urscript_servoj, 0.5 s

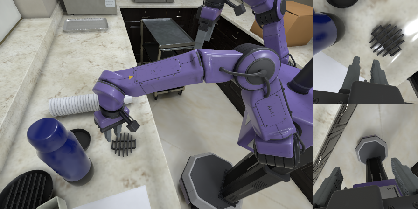R joints 145 4 73 62 94 135 -172, 424 22 372, 0 1 -100, 0 -100 -1, 94. L joints 145 -2 -32 81 37 -75 -30, 549 446 159, 7 13 -99, -33 -93 -14, 23. Torso joints 725. Camera 302 627 636, 29 -61 -74, -86 -50 7
servoj([2.5376, 0.0613, 1.2784, 1.0755, 1.6380, 2.3595, -3.0061]) # right
rq_move(0) # right
servoj([2.5313, -0.0375, -0.5565, 1.4064, 0.6435, -1.3087, -0.5184]) # left
rq_move(191) # left
set_torso([0.725])

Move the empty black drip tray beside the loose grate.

servoj([2.5378, 0.0595, 1.2772, 1.0731, 1.6377, 2.3621, -3.0085]) # right
servoj([2.0994, 0.0885, -0.4615, 0.8581, 0.5655, -1.2484, -0.6352]) # left
